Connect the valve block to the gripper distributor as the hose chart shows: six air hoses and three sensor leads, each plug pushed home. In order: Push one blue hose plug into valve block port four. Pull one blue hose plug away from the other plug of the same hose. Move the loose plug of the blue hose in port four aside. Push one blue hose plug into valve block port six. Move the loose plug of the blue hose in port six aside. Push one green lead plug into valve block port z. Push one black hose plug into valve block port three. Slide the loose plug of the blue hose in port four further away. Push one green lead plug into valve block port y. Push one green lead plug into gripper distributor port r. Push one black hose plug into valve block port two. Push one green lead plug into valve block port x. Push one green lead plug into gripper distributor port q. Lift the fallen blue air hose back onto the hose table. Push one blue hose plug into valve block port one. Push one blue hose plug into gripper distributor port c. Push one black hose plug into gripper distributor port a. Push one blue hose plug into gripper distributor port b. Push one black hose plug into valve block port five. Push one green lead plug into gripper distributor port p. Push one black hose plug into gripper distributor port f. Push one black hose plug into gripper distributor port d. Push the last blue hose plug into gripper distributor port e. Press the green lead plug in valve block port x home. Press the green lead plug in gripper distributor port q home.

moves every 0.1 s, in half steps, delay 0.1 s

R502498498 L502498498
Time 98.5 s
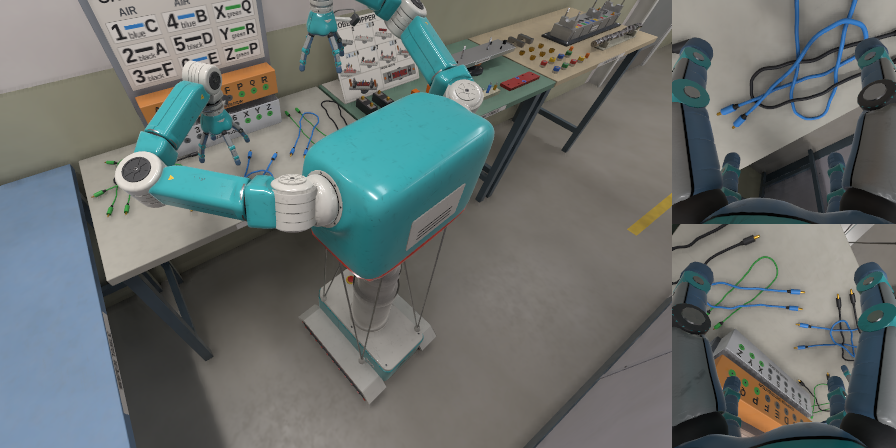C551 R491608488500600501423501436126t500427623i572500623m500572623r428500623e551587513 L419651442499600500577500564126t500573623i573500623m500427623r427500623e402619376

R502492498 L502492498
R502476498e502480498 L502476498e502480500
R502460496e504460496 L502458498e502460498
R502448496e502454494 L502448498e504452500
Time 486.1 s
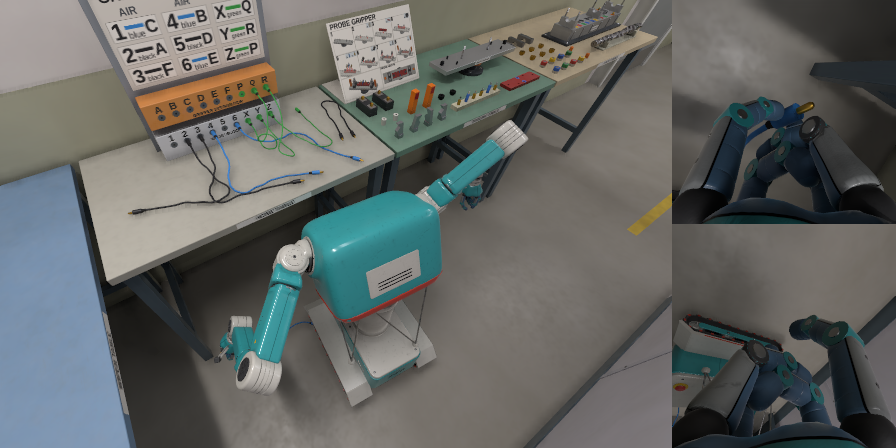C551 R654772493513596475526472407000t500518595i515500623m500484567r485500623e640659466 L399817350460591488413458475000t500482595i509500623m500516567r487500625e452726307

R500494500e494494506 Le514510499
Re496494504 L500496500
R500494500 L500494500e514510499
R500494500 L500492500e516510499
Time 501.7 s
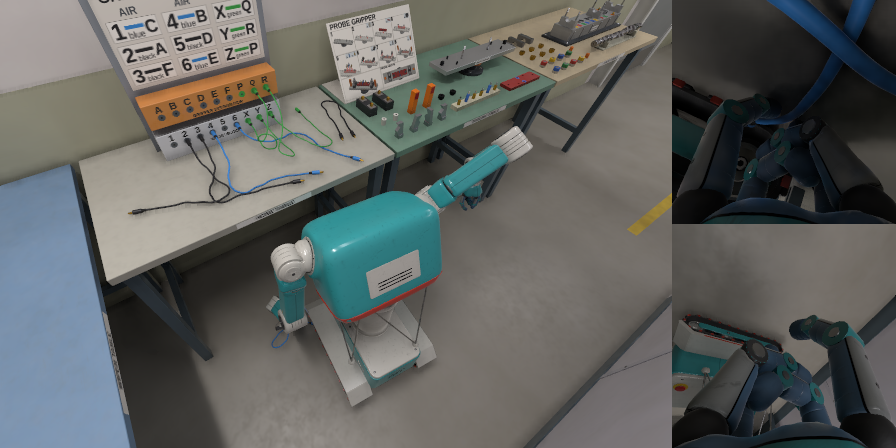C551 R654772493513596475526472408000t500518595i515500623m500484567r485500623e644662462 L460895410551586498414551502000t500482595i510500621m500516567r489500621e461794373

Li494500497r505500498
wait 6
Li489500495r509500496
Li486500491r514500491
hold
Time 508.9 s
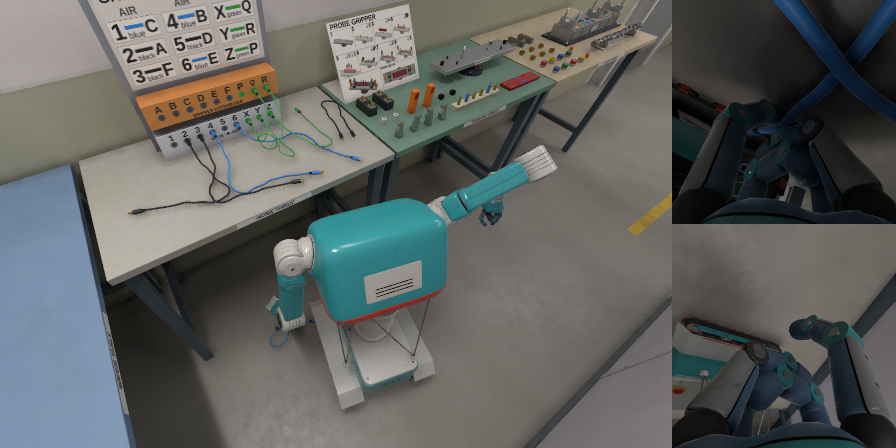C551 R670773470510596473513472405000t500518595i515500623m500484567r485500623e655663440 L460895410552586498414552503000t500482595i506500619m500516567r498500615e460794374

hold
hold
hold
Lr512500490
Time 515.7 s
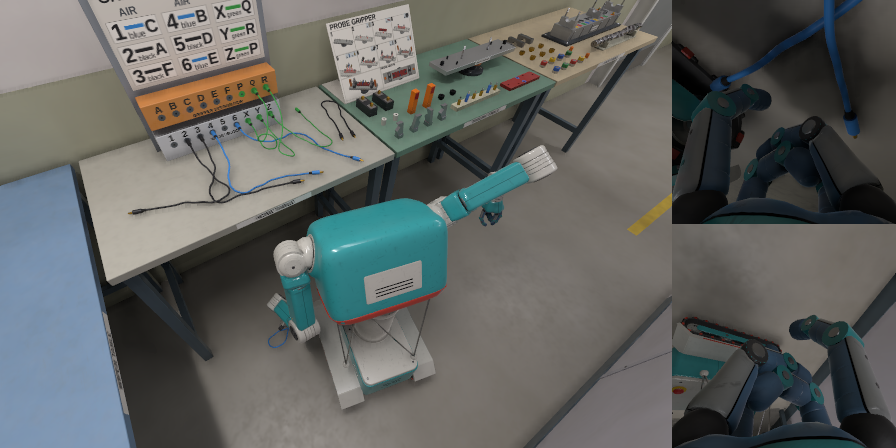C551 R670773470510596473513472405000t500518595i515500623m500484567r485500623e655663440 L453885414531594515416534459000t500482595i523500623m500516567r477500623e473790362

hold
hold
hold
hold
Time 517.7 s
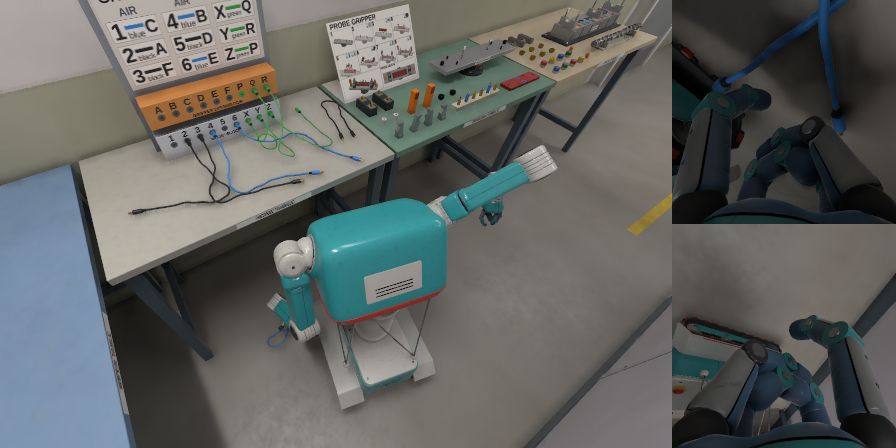C551 R670773470510596473513472405000t500518595i515500623m500484567r485500623e655663440 L453885414531594515416534459000t500482595i523500623m500516567r477500623e473790362

hold
hold
hold
hold
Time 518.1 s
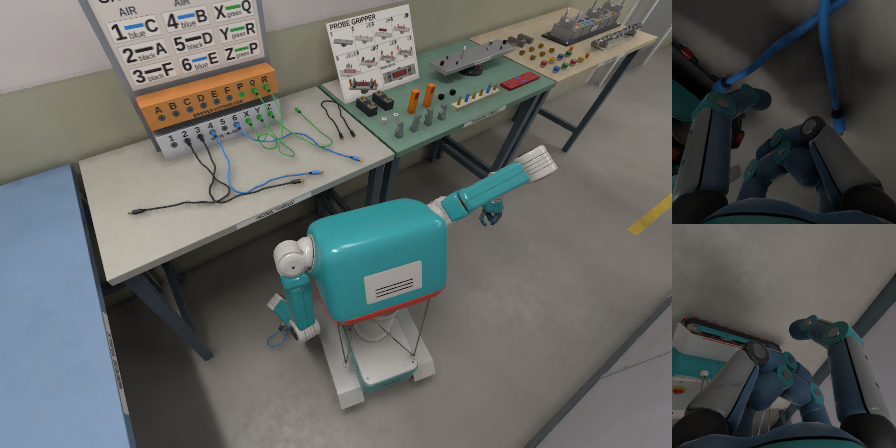C551 R670773470510596473513472405000t500518595i515500623m500484567r485500623e655663440 L453885414531594515416534459000t500482595i523500623m500516567r477500623e473790362

hold
hold
hold
hold
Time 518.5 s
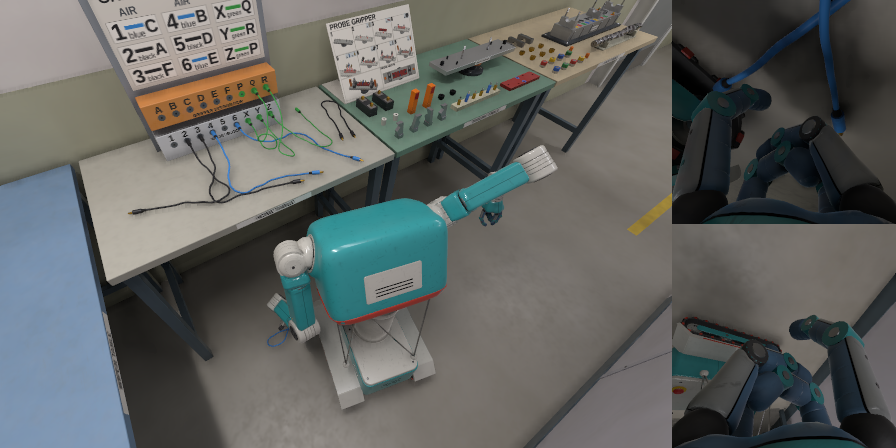C551 R670773470510596473513472405000t500518595i515500623m500484566r485500623e655663440 L453885414531594515416534459000t500482595i523500623m500516567r477500623e473790362

hold
hold
hold
hold
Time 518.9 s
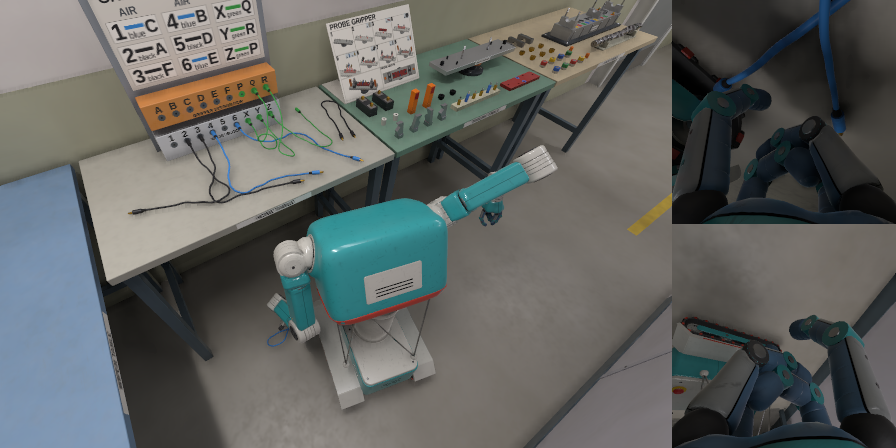C551 R670773470510596473513472405000t500518595i515500623m500484567r485500623e655663440 L453885414531594515416534459000t500482595i523500623m500516567r477500623e474790362

hold
hold
hold
hold
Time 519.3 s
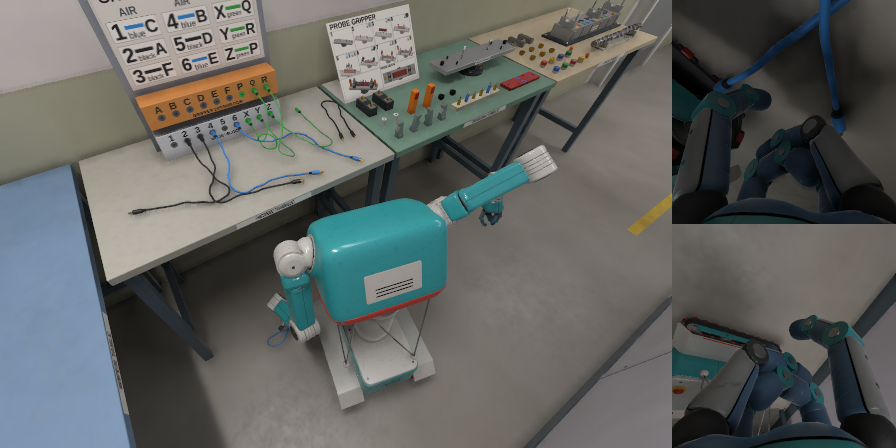C551 R670773470510596473513472405000t500518595i515500623m500484567r485500623e655663440 L453885414531594515416534459000t500482595i523500623m500516566r477500623e474790362

hold
hold
hold
hold
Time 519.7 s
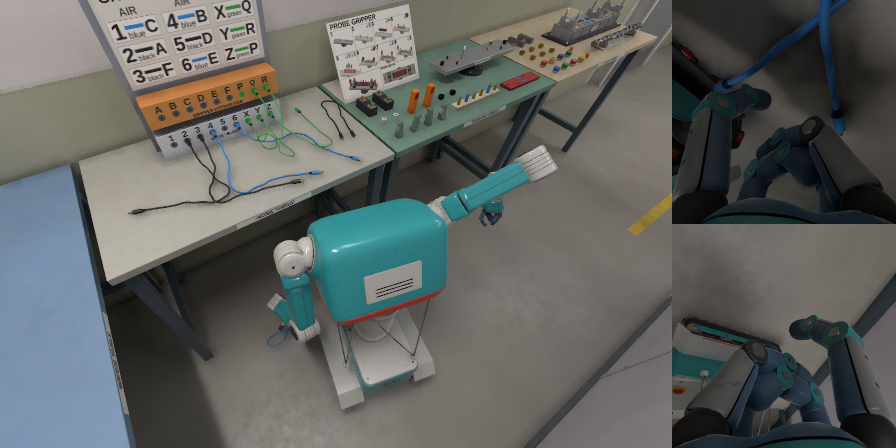C551 R670773470510596473513472405000t500518595i515500623m500484567r485500623e655663440 L453885414531594515416534459000t500482595i523500623m500516567r477500623e474790362

hold
hold
hold
hold
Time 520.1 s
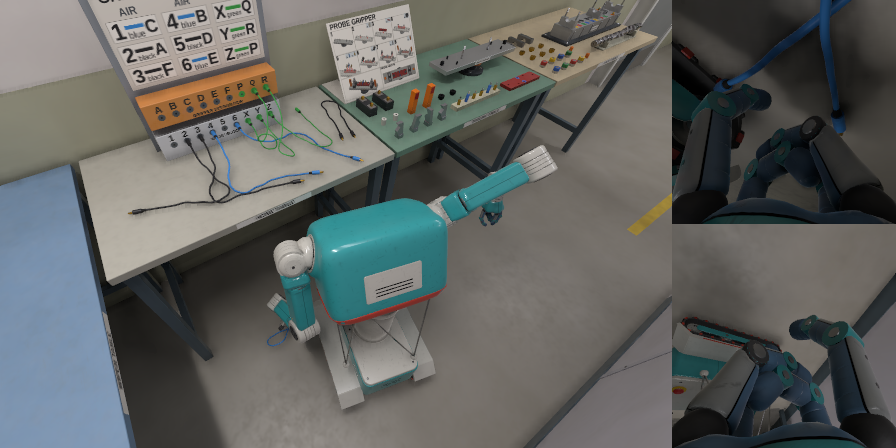C551 R670773470510596473513472405000t500518595i515500623m500484567r485500623e655663440 L453885414531594515416534459000t500482595i523500623m500516567r477500623e473790362

hold
hold
hold
hold
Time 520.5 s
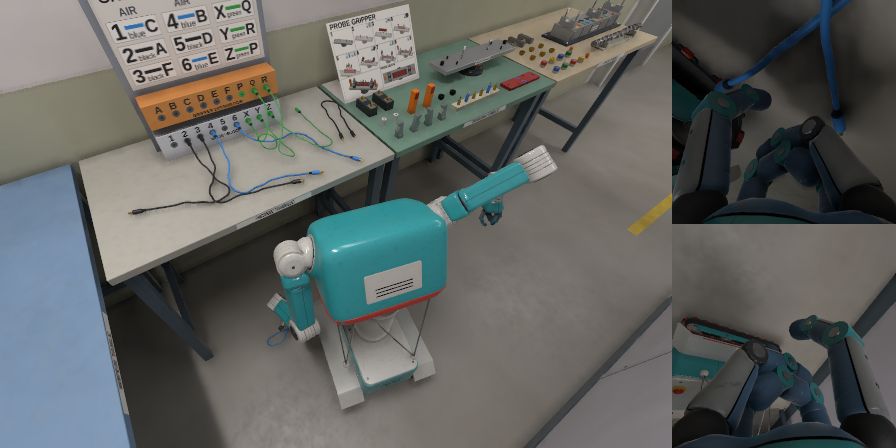C551 R670773470510596473513472405000t500518595i515500623m500484566r485500623e655663440 L453885414531594515416534459000t500482595i523500623m500516567r477500623e473790362

hold
hold
hold
hold
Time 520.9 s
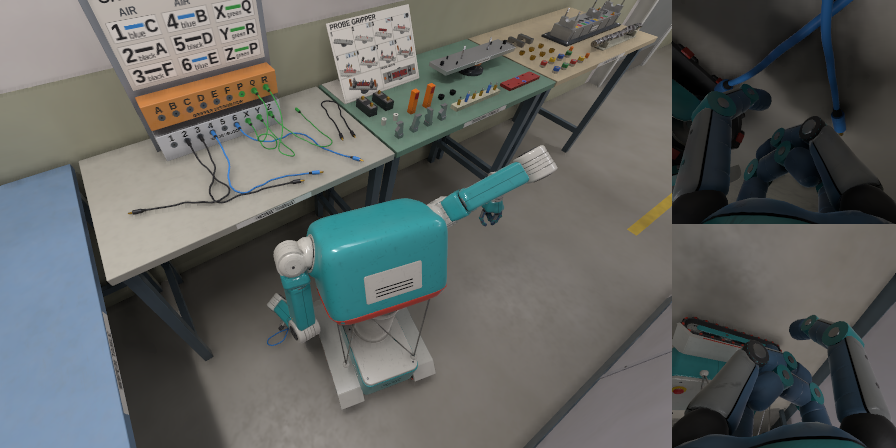C551 R670773470510596473513472405000t500518595i515500623m500484567r485500623e655663440 L453885414531594515416534459000t500482595i523500623m500516567r477500623e473790362

hold
hold
hold
hold
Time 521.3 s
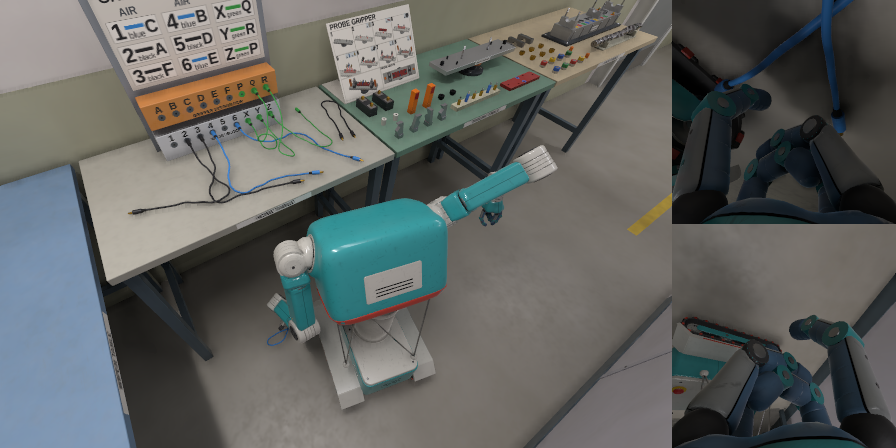C551 R670773470510596473513472405000t500518595i515500623m500484567r485500623e655663440 L453885414531594515416534459000t500482595i523500623m500516566r477500623e474790362

hold
hold
hold
hold
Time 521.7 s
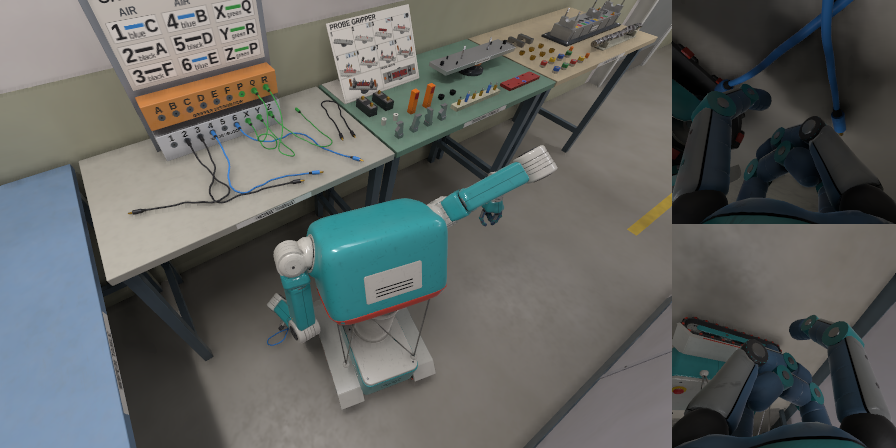C551 R670773470510596473513472405000t500518595i515500623m500484567r485500623e655663440 L453885414531594515416534459000t500482595i523500623m500516567r477500623e474790362

hold
Li492500500r508500500
hold
hold
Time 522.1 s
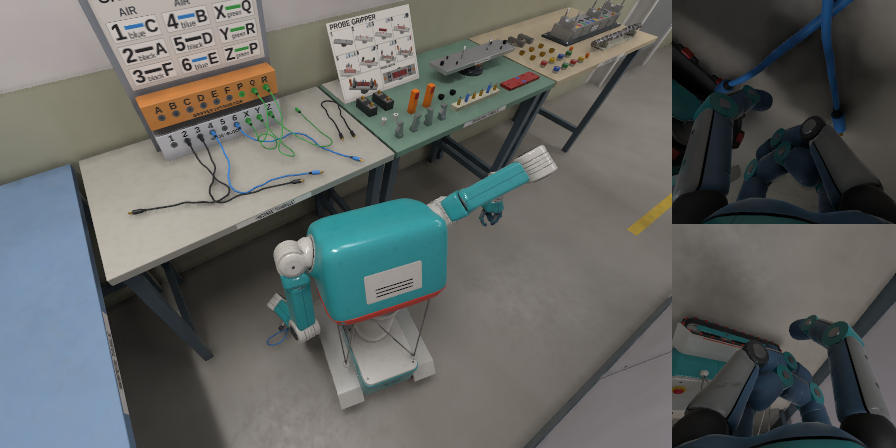C551 R670773470510596473513472405000t500518595i515500623m500484567r485500623e655663440 L453885414531594515416534459000t500482595i520500623m500516567r480500623e474790362

hold
hold
hold
hold
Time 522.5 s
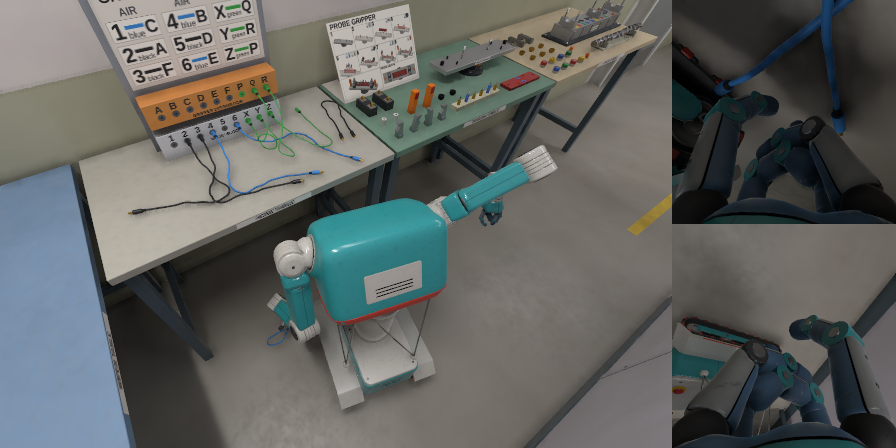C551 R670773470510596473513472405000t500518595i515500623m500484566r485500623e655663440 L453885414531594515416534459000t500482595i515500623m500516567r485500623e474790362

hold
hold
L496496502500512502500
L492494505500526502500
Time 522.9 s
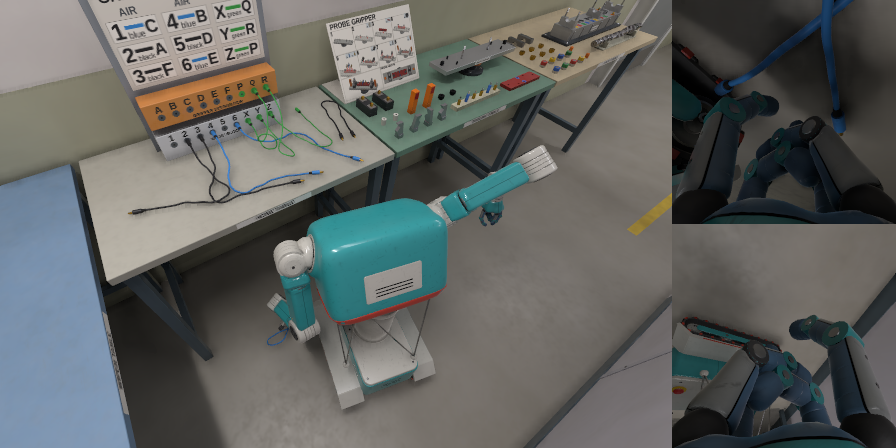C551 R670773470510596473513472405000t500518595i515500623m500484567r485500623e655663440 L453885414531594514415534459000t500482595i515500623m500516567r485500623e474790362

L489492509500540504500
L487490511500552504500
L483488511500558506500
L483490509500560506500e438500507
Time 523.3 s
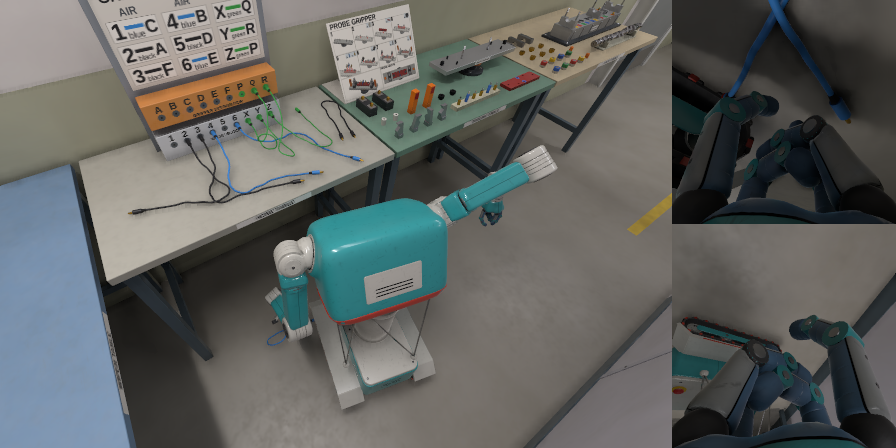C551 R670773470510596473513472405000t500518595i515500623m500484567r485500623e655663440 L450883416531595504406531490000t500482595i515500623m500516566r485500623e467791363

L485490511500560506500e437498509
L485490509500560504500e431494509
L485488511502558504500e439494513
L485490509502558506500
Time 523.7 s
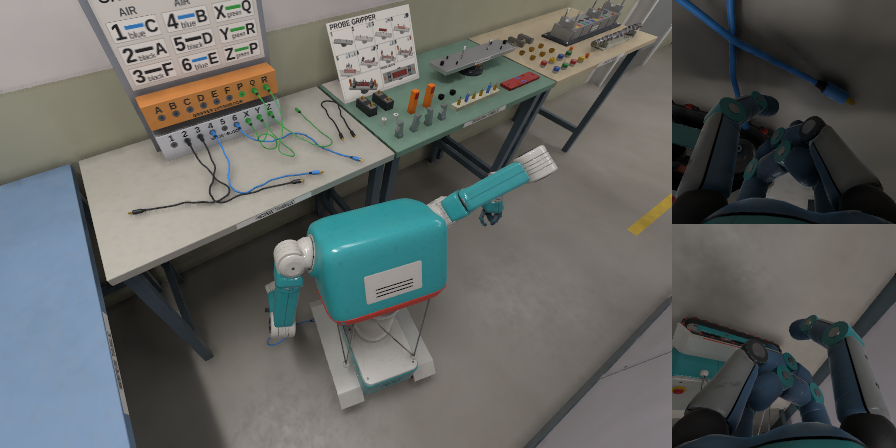C551 R670773470510596473513472405000t500518595i515500623m500484567r485500623e655663440 L447881418525596491410527533000t500482595i515500623m500516567r485500623e453790365

L487492511504560506500
L489494511506560506500
L491496511509558507500e453490512
L493500509511556507500e455488510
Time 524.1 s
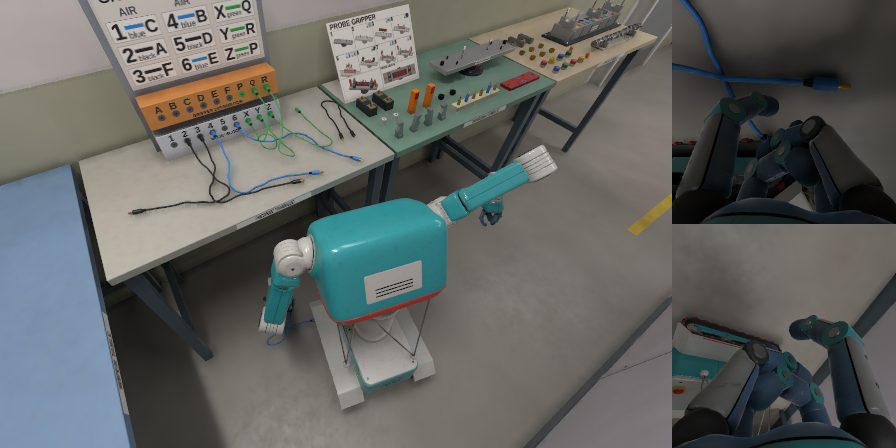C551 R670773470510596473513472405000t500518595i515500623m500484567r485500623e655663440 L444880420515598485432521570000t500482595i515500623m500516567r485500623e444789368

L493502509513558507500
L495502508513558507500
L494504506512558505500
L492504507516556503500
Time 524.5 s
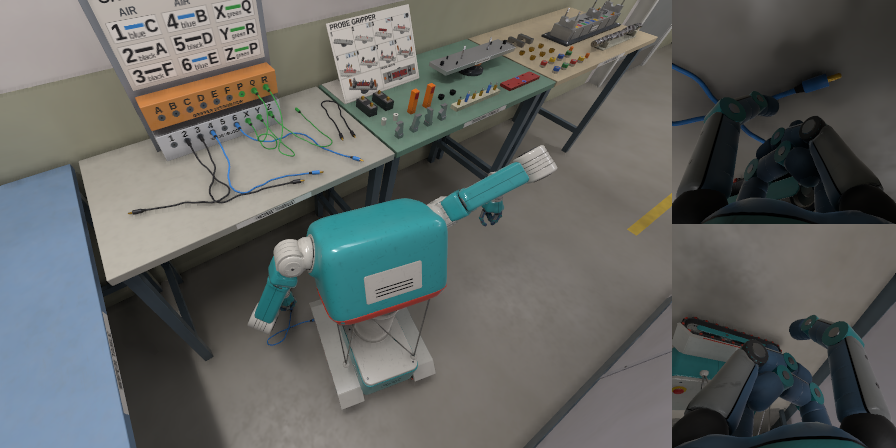C551 R670773470510596473513472405000t500518595i515500623m500484566r485500623e655663440 L442881422503599490474510596000t500482595i515500623m500516567r485500623e434786370

L492506507520554502500
L494512504524552502500
L494520500536538499500e496488470
L494526494544522495500e509488457
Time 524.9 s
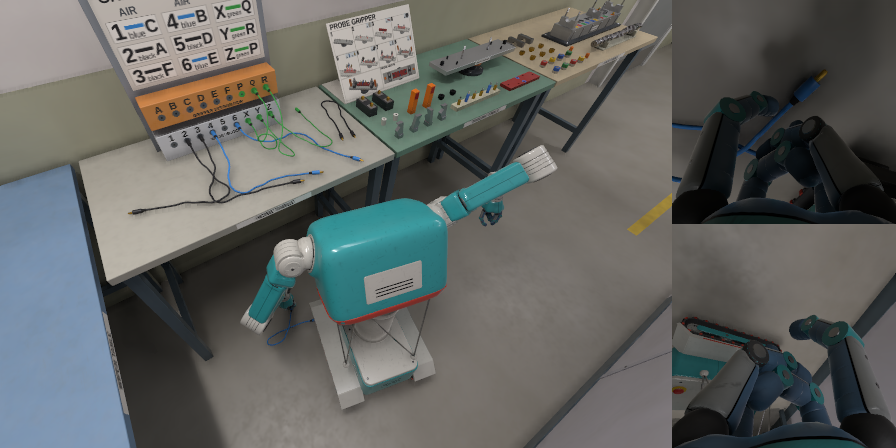C551 R670773470510596473513472405000t500518595i515500623m500484567r485500623e655663440 L441884424500600505508495600000t500482595i515500623m500516567r485500623e431784369

L497522490540510495500
L498514494530502496500
L500506496
L500500498504498500500
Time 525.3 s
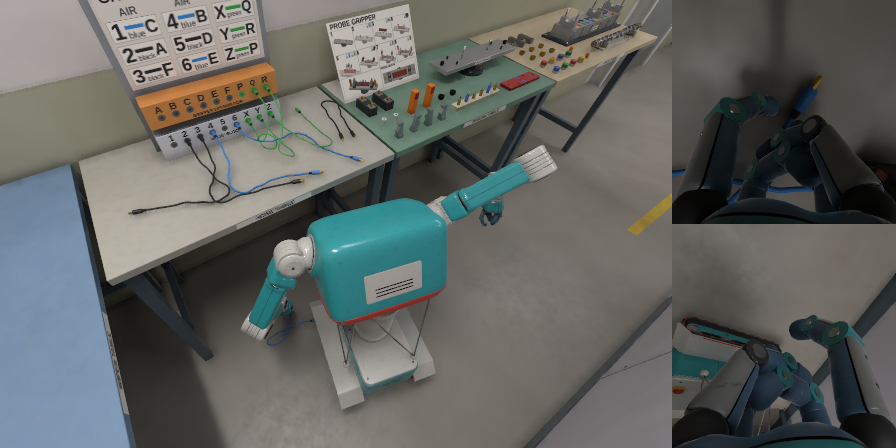C551 R670773470510596473513472405000t500518595i515500623m500484567r485500623e655663440 L440888423505595530515469594000t500482595i515500623m500516567r485500623e433782361

hold
L500498500
hold
hold
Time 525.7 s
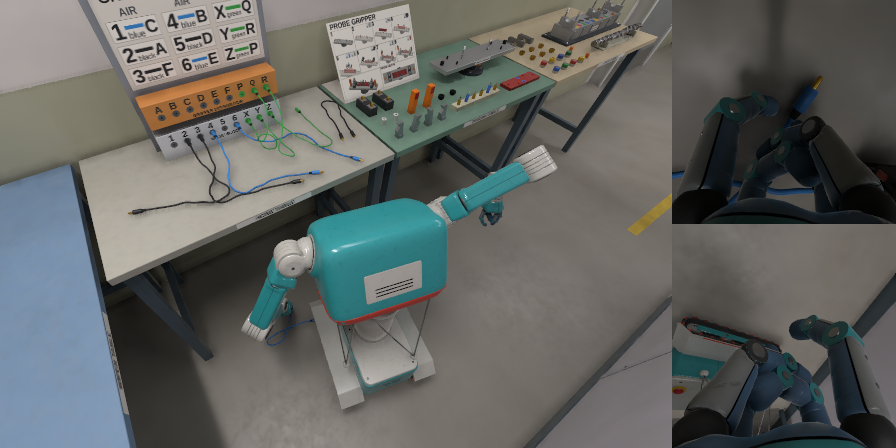C551 R670773470510596473513472405000t500518595i515500623m500484567r485500623e655663440 L440888423504595531514469594000t500482595i515500623m500516567r485500623e433782361

hold
L500500502
hold
hold
hold
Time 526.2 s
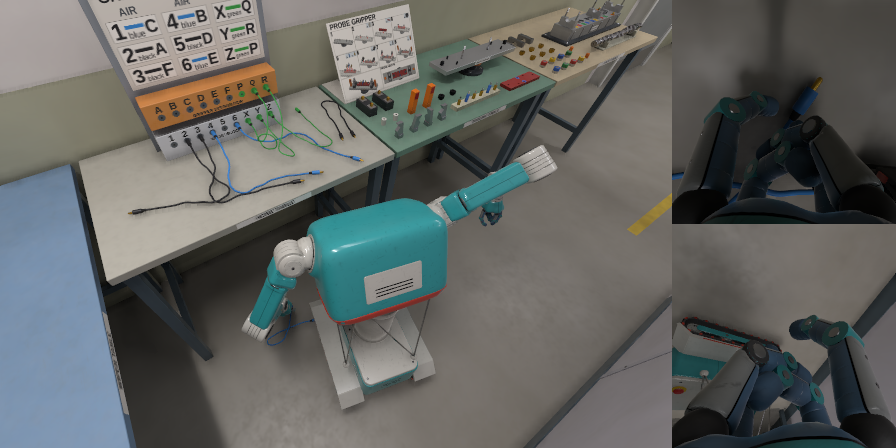C551 R670773470510596473513472405000t500518595i515500623m500484567r485500623e655663440 L440889423504595531514469594000t500482595i515500623m500516567r485500623e433782361

L506502500500502500500
L510506499502504500500
L514508499502506500500
L516508499500508498500
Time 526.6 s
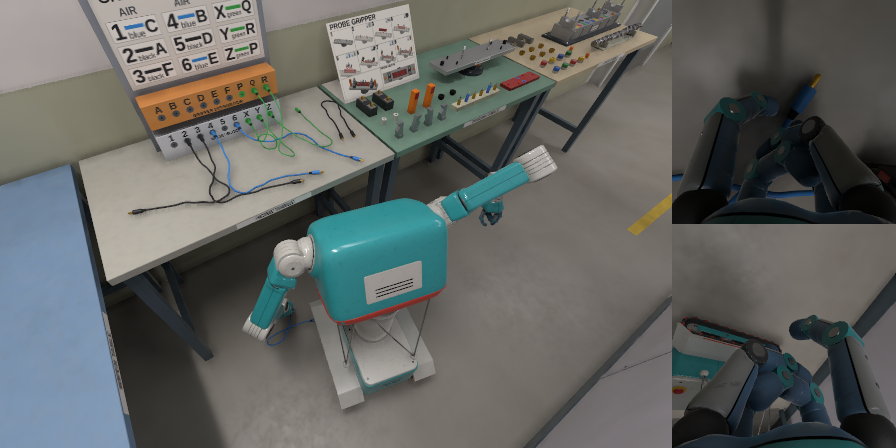C551 R670773470510596473513472405000t500518595i515500623m500484566r485500623e655663440 L442890423505595531517469593000t500482595i515500623m500516567r485500623e434783362

L516510501500508498500
L514512501500506500500
L510512503e519512509
L504510506e519510507
